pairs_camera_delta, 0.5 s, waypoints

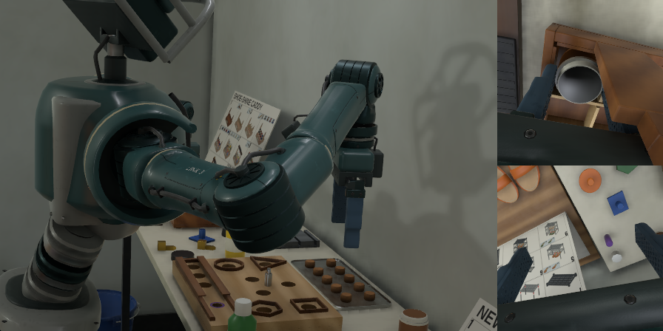R 139 88 1144, -5 98 22, -4 -22 98, 110. L -197 57 2185, -5 98 21, 97 0 24, 49. Base. Camera 574, 5 -98 -21

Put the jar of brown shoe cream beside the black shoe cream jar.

R: position x=+6 y=+3 z=+7 rotation rx=-0.1 ry=-0.2 rz=-0.1 grip=-38 | L: position x=+0 y=-8 z=-2 grip=+10 | base forward=-1 left=+0 turn_left=+0.0
